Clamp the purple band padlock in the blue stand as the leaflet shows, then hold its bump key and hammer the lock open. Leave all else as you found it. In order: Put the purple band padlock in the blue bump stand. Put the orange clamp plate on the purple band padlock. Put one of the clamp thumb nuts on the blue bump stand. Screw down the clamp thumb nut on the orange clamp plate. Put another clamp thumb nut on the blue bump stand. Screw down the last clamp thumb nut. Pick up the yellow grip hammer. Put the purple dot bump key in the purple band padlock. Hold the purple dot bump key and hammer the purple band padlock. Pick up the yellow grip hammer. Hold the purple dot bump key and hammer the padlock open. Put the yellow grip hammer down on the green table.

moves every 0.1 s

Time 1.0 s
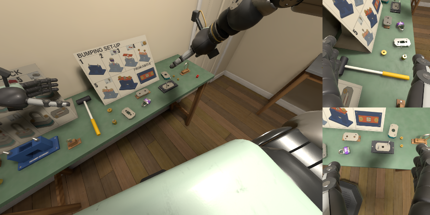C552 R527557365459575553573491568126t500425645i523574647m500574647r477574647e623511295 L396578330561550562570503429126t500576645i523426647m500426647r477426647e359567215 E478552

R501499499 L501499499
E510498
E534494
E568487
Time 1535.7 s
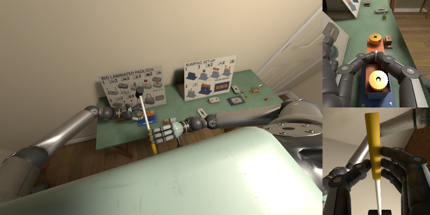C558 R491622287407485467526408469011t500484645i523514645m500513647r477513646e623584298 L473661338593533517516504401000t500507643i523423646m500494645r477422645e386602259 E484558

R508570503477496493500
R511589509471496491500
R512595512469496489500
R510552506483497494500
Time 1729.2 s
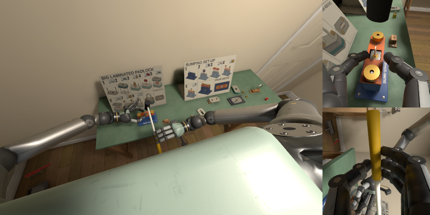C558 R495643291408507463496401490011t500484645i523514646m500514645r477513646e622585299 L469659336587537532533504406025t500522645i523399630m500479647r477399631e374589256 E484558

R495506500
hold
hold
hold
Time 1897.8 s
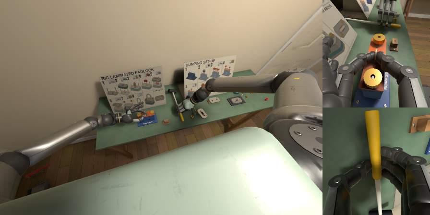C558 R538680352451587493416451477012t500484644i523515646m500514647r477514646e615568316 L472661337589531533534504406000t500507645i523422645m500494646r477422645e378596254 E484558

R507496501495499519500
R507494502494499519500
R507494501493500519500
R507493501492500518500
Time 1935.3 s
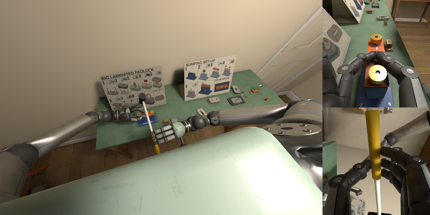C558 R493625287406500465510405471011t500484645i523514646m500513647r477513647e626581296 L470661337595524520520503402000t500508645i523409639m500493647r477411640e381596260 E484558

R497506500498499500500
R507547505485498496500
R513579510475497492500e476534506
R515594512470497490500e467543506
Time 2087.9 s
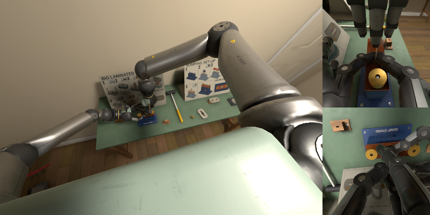C558 R483651341500600500403500477000t500523637i523509655m500532657r477509655e549545341 L472661337594530519519503402000t500507644i523422645m500494645r477422645e382596260 E484558

R500503498t500509492
R500502498t500507494m500485498
Rt500508494m500487498
Rt500509493m500485497
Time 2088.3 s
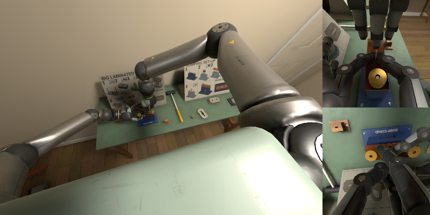C558 R483652341500600500403500477000t500524637i523509655m500532656r477509655e549546341 L472661337594530519519503402000t500507644i523422645m500494645r477422645e382596260 E484558

Rt500507494m500484497
Rt500507493m500487499
R500500499t500508493m500487500
R500502499t500510491
R501503499t500507493
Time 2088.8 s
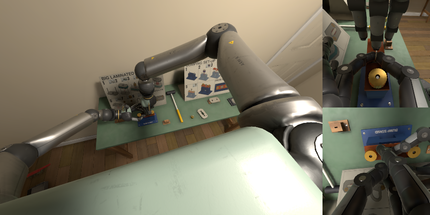C558 R483652341500600500403500477000t500525636i523509655m500533657r477509655e549546341 L472661337594530519519503402000t500507644i523422645m500494645r477422645e382596260 E484558

R501503499t500509491m500483498
Rt500506494m500482498
Rt500507494
Rt500508494m500477496
Rt500507495m500478497
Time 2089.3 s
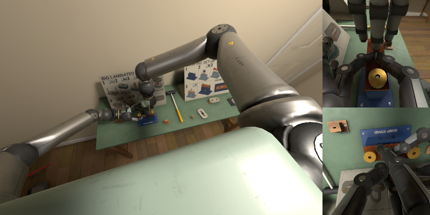C558 R483653341499600500403499477000t500524636i523509655m500532656r477509655e549547341 L472661337594530519519503402000t500507644i523422645m500494645r477422645e382596260 E484558

Rt500508494m500472494
R503502500t500508493m500484498
R503503500t500506494m500486499
R503504499t500506493m500485499
R502505499t500506494m500482499
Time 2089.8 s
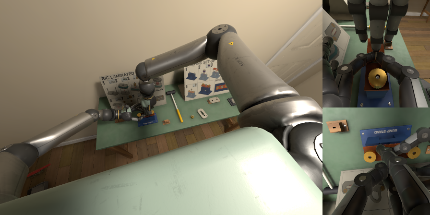C558 R483653341499600500403499477000t500525636i523509655m500533656r477509655e549547342 L472661337593530519519503402000t500507644i523422645m500494645r477422645e382596260 E484558

R502506499m500479498
Rm500473496
Rt500507494m500475496
Rt500508494m500473496
Rm500471495
R504506500t500507494m500468494
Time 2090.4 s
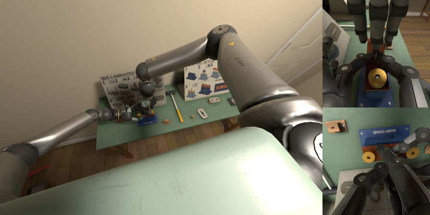C558 R482653341498600500403498477000t500523637i523509655m500531656r477509655e550547342 L472661337593530519519503402000t500507644i523422645m500494645r477422645e382596261 E484558

R504507500m500466493
R504508500t500509492m500465493
R505510500t500507493m500466494
R505510500m500468495
Rt500509491m500466494 Lt500480489m500530481
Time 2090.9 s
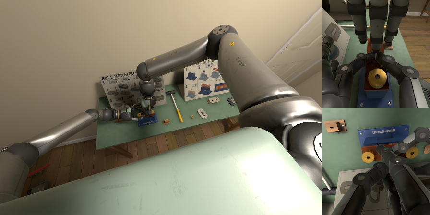C558 R482653341497600500403497477000t500522638i523509655m500530657r477509655e550547342 L472662338593530519519503402000t500507643i523422645m500494645r477422645e382596261 E484558

Rt500508492m500468494
Rt500511490m500470494
Rt500511491
R505511500t500513489
R505512500t500509493
R505513500t500509493m500469493
R505515500t500510492
Rm500471494
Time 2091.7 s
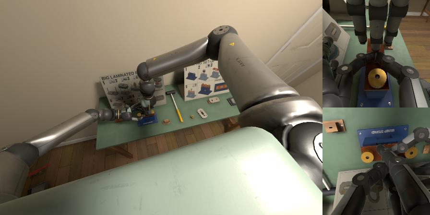C558 R481653341496600499403496477000t500522638i523509655m500529657r477509655e550548343 L472662338593530519519503402000t500507644i523422645m500494646r477422645e382596261 E484558

hold
Rt500512489m500468494
Rt500509492m500471495
Rt500510491
R506515499m500470496
R505516499t500509491m500468496
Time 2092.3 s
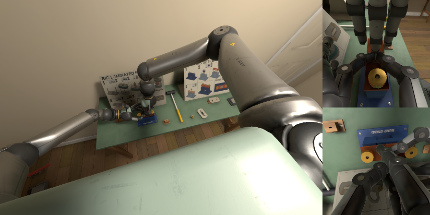C558 R482653342495600499403495477000t500522637i523509655m500530657r477509655e551548343 L472662338593530519519503402000t500507644i523422645m500494646r477422645e382596261 E484558

R505517499t500510491m500470496
R504516497t500510491m500469494
R505513495 Lm500531480
Rt500513489m500467493
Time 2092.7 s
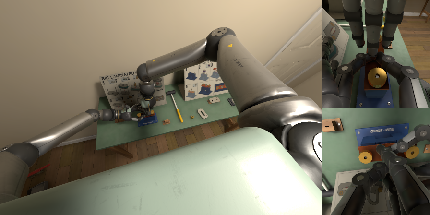C558 R481655341496600500403496477000t500521637i523509655m500532658r477509655e550549342 L472662337594530518518502402000t500507643i523422645m500493646r477422645e382596261 E484558

Rt500509493m500467493 Lt500481490
Rt500509493m500467493 Lm500532479
Rt500509493m500466493
Rm500466492 L499497501501502501500
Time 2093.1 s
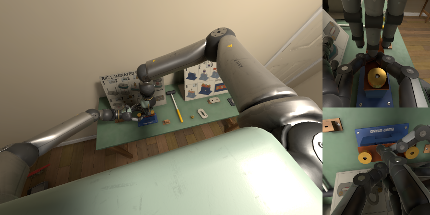C558 R481655341496600500403496477000t500523637i523509655m500532657r477509655e550549342 L472662337594530517518502402000t500506643i523422645m500493646r477422645e382596261 E484558

Rt500507494 L499497501501505501500
Rt500508494m500468493 L499497501501505500500
Rt500509493m500466492 L499497501502503500500
Rm500468493
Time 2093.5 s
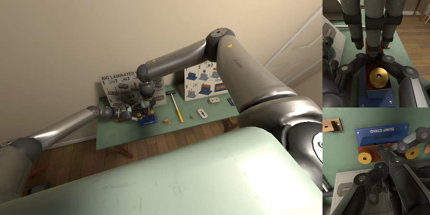C558 R481656341496600500403496478000t500524637i523509655m500532656r477509655e550549342 L472662337595530512511502401000t500507644i523422645m500493646r477422645e384595265 E484558

Rt500507495
Rm500468493
R508508496t500508494m500464492
R510505497t500506495
R510501497t500506494m500468494
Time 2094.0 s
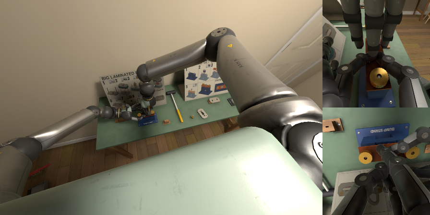C558 R482655341496600500403496478000t500525637i523509655m500533656r477509655e550549341 L473662337595530511511502401000t500507644i523422645m500493646r477422645e384594265 E484558

R509498497
R508495496m500466494
R507493497t500506495m500463492
R506490498m500468494
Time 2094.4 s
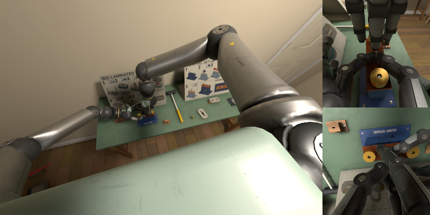C558 R483652341499600500403499478000t500523638i523509655m500529656r477509655e550547341 L472662337594531512512503401000t500507644i523422645m500494646r477422645e384594264 E484558

R503488499t500509492m500476496 L500498500500500500500
R504485500t500507493m500487499
R510483501t500508492m500489499
R517484503t500507493m500485498
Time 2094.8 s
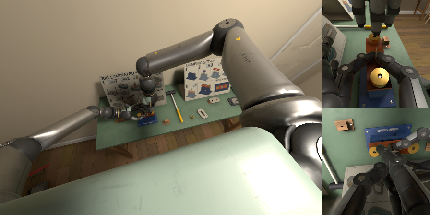C558 R486646341500600500403500477000t500523637i523509655m500531657r477509655e552543341 L472662337595530512512503401000t500507644i523422645m500494646r477422645e384594264 E484558

R524486505t500509492m500488499e519486499
R522490505m500487499e518490499
R511495502t500508494m500488499
Rm500484498
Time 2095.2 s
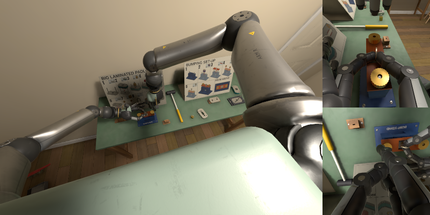C558 R492642343500600500403500477000t500523637i523509655m500532656r477509655e559539341 L472661337594531512512503401000t500507644i523422645m500494646r477422645e383594264 E484558

Rt500509493m500487499
Rm500487498
Rt500507495
Rt500507494
Rt500508493m500487499 L500498500500504500500
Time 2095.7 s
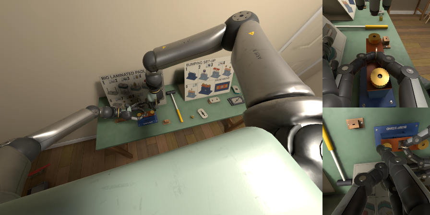C558 R492642343500600500403500477000t500524636i523509655m500532656r477509655e559539341 L472661337594531512512503401000t500507644i523422645m500494646r477422645e383594264 E484558

Rt500506495 L500498501500507500500
Rt500506494 L500498501500505500500
Rt500507494 L500498500
Rt500506494
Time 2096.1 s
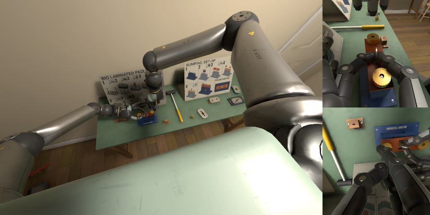C558 R492642343500600500403500477000t500525636i523509655m500533656r477509655e559539341 L472661337595531506505503400000t500507644i523422645m500494646r477422645e385593269 E484558

Rt500506495
Rt500508494 L500498500501499500500
Rt500509492 L500498498501492500500
Rt500507494 L500498497500486500500
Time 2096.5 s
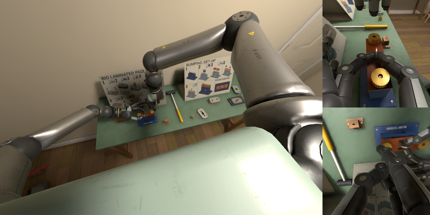C558 R492642343500600500403500477000t500525636i523509655m500533656r477509655e559539341 L472661337594531514513503401000t500507644i523422645m500494646r477422645e384594265 E484558

Rm500486498 L500498497500489500500
Rt500506495
Rt500507495 L500499499500499500500
Rt500509492 L500499499
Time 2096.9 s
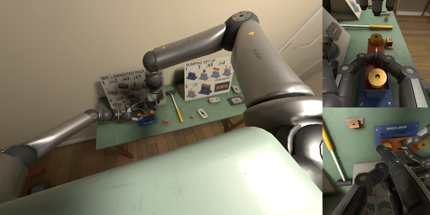C558 R492642343500600500403500477000t500525636i523509655m500533656r477509655e559539341 L472661337593531520520503402000t500507644i523422645m500494646r477422645e381596259 E484558

Rt500506494m500486499
R502499499t500506494
R509498500m500486500
R518497503
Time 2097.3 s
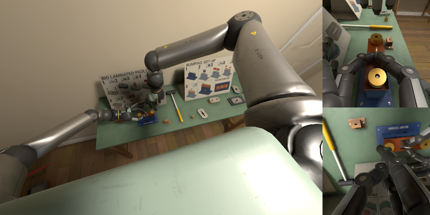C558 R495642343500600500403500477000t500525636i523509655m500533656r477509655e561539341 L472661337593531520520503402000t500507644i523422645m500494646r477422645e382596259 E484558

R527496506m500486499
R534496507t500507494
R541497508t500506495m500482497
R544500508t500508494m500485498e538498492
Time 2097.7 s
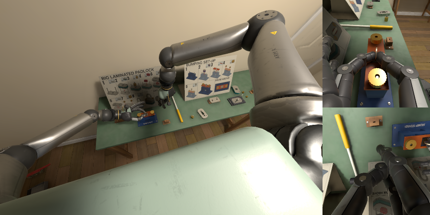C558 R510641347500600500403500477000t500525636i523509655m500532656r477509655e575538339 L472661337593531520520503402000t500507644i523422645m500494646r477422645e381596259 E484558

R543506507501499500500t500506496m500486498e534500491
R540510507502499500500t500506495m500487499
R534514504502499500500t500507493
R529515503502500500500t500505495
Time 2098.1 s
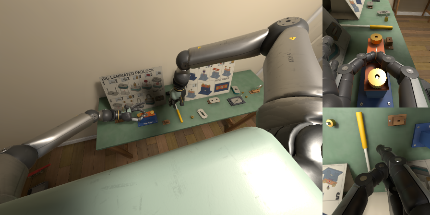C558 R526647350500600502403500476000t500525636i523509655m500533656r477509655e589540335 L472662337593531520520503402000t500507644i523422645m500494646r477422645e381597259 E484558

R524514502502500500500t500505495m500486500
R520512501
R516509500501500500500m500486499
R511507500502499501500m500483497
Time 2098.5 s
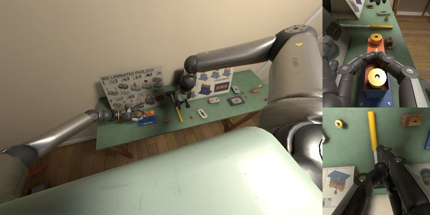C558 R534652351499600504403500476000t500524637i523509655m500532656r477509655e597544332 L472662337593531520520503402000t500507644i523422645m500494646r477422645e381597259 E484558

R506504499t500506495m500486498
R502500499500500500500t500508493m500486499
R500499499m500487499
Rt500507493m500487500
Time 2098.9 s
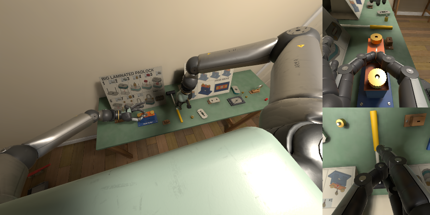C558 R535653351499600505403500475000t500525636i523509655m500533656r477509655e598544331 L472662337593531520520503402000t500507644i523422645m500494646r477422645e381597259 E484558

Rt500507494m500486499
Rm500482498
Rt500503498i500504501m500492499r500504501
Rt500484510i500520502m500503500r500519502
Rt500452519i500539500m500525498r500541499
Rt500418514i500549494m500538493r500550494
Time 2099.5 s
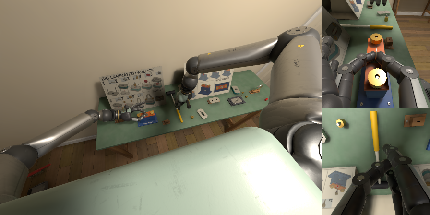C558 R535653351499600505403500475010t500511645i523527657m500539656r477527657e598544331 L472662337593531520520503402000t500507644i523422645m500494646r477422645e381597259 E484558

Rt500411499i500543491m500537491r500543491
Rt500436491m500522493
Ri500517494m500513495r500517494
Rt500484493i500509496m500505497 Lt500481489
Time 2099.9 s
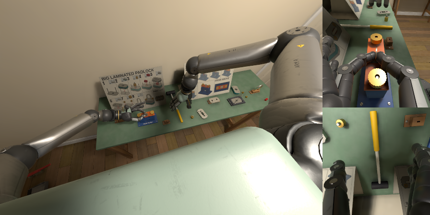C558 R535653351499600505403500475126t500428648i523569649m500575648r477569649e598544331 L472662337593531520520503402000t500507644i523422645m500494646r477422645e381597259 E484558

Rt500494497m500501499 Lt500482489m500530480
Rt500501499i500499499m500496499r500498499 Lt500481489
Rt500506500i500494500m500494498r500494499
Rt500510500i500491500m500492498r500491500
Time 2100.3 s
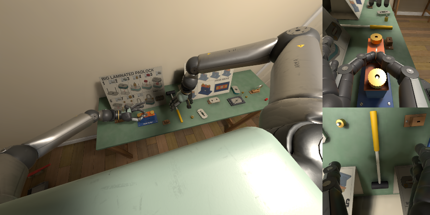C558 R535653351499600505403500475125t500427646i523570647m500570649r477570647e598544331 L472662337593531520520503402000t500507644i523422645m500494646r477422645e381597259 E484558

Rt500510500i500490500m500493498r500490500
Rt500509499i500490499m500493499r500490499
Rt500507499i500490499m500491499r500490499
Rt500506500i500489500m500490500r500490500
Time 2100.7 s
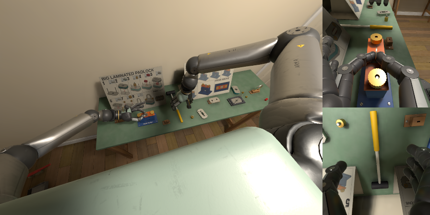C558 R535653351499600505403500475104t500438645i523557647m500559647r477557647e598544331 L472662337593531520520503402000t500507644i523422645m500494646r477422645e381597259 E484558

Rt500507500i500489500m500489500r500490500
Rt500508499i500489500m500488500r500489500
Rt500509499i500489500m500488500r500488500
Rt500509500i500489500m500488500r500488500
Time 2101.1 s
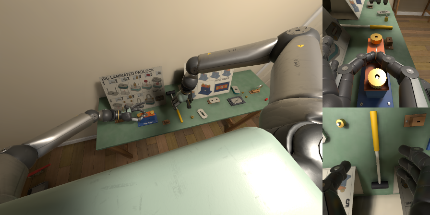C558 R535653351499600505403500475081t500446645i523544646m500546646r477544647e598544331 L472662337593531520520503402000t500507644i523422645m500494646r477422645e381597259 E484558

Rt500509500i500488500m500489500r500488500
Rt500510500i500488500m500489500r500489500
Rt500510500i500488500m500488500r500489500
Rt500510500i500495500m500489500r500495500
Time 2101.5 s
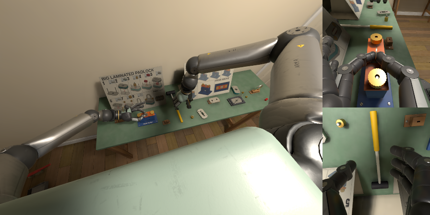C558 R535653351499600505403500475058t500456645i523530647m500532647r477530647e598544331 L472662337593531520520503402000t500507644i523422645m500494646r477422645e381597259 E484558

Rt500510500i500495500m500495500r500495500
Rt500511500m500496500 Lm500531479
Rt500512500
Rt500505499i500496499m500496499r500496499
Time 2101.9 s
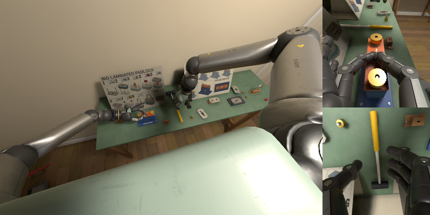C558 R535653351499600505403500475040t500468645i523525647m500525647r477526647e598544331 L472662337593531520520503402000t500507644i523422645m500494646r477422645e381597259 E484558

Rt500501500i500499500m500499500r500499500
Rt500502500i500501500
Rt500504499i500499500m500499500r500499500
Rt500510498i500496499m500496499r500495499
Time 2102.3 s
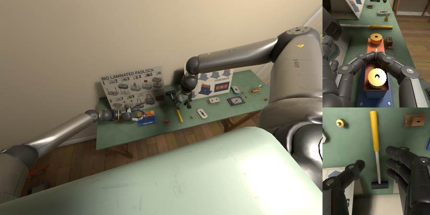C558 R535653351499600505403500475034t500472645i523524646m500524646r477524646e598544331 L472662337593531520520503402000t500507644i523422645m500494646r477422645e381597259 E484558

Rt500502500i500501500m500501500r500501500
hold
hold
R500507499
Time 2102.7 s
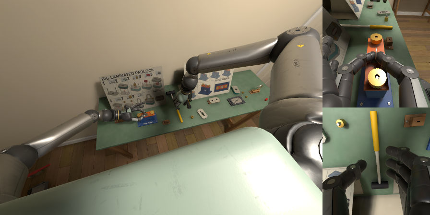C558 R535653351499600505403500475033t500474645i523525646m500525646r477525646e598544331 L472662337593531520520503402000t500507644i523422645m500494646r477422645e381597259 E484558

R500517499
R500525499e491512505
R500528499e490512505
R499527499
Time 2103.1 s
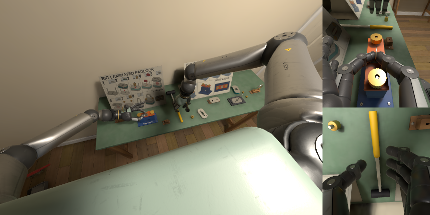C558 R535663351499600504403500475033t500473645i523525646m500525646r477525646e596548332 L472661337593531520520503402000t500507644i523422645m500494646r477422645e381596259 E484558

R500527499
R500523499
R501520498
R501516499
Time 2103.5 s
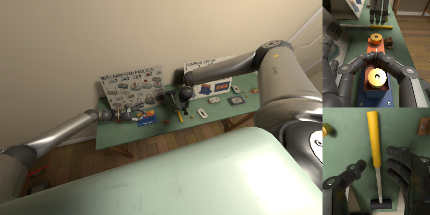C558 R535674351499600504403500475033t500473645i523525646m500525646r477525646e593554333 L472661337593531520520503402000t500507644i523422645m500494646r477422645e381596259 E484558

R500512499
R500506499
hold
hold
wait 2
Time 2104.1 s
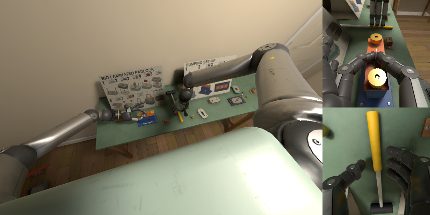C558 R536676351499600505403500475033t500473645i523525646m500525646r477525646e592556334 L472661337593531520520503402000t500507644i523422645m500494646r477422645e381596259 E484558

R499499499
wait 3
Rt500501500
Rt500504499i500498500m500498500r500498500
Rt500501500i500501500m500500501r500500501
Rt500503499i500498500m500498500r500498500
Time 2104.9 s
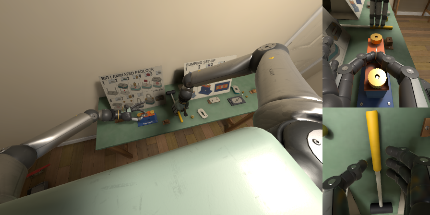C558 R535676351499600505403500475031t500475644i523524646m500524647r477525647e592557334 L472661337593531520520503402000t500507644i523422645m500494646r477422645e381596259 E484558

R499496499t500499500i500500501m500499500r500499500
R499490499t500499501m500500499
R500489499
Rm500501500
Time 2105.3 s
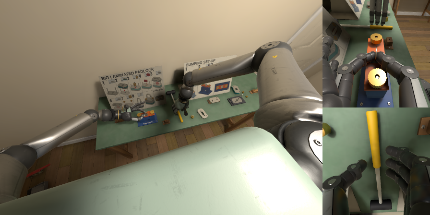C558 R535673351499600505403500475031t500474645i523524647m500524646r477524647e593555333 L472661337593531520520503402000t500507644i523422645m500494646r477422645e381596259 E484558

hold
R500499499
Ri500500499
R500503499t500503500i500497499m500497500r500498500
R500510499t500504499m500499500
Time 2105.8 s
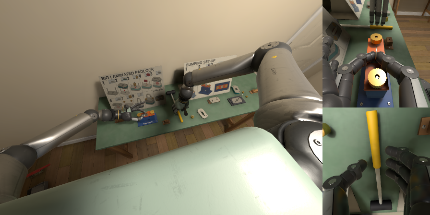C558 R535674351499600505403500475030t500475645i523523646m500523646r477523647e593555333 L472661337593531520520503402000t500507644i523422645m500494646r477422645e381596259 E484558

R500515499t500502500i500499500e492506503
R501517499500499500500t500502500m500499500
R500514499t500500501i500499500
R500511499t500499500e497510500
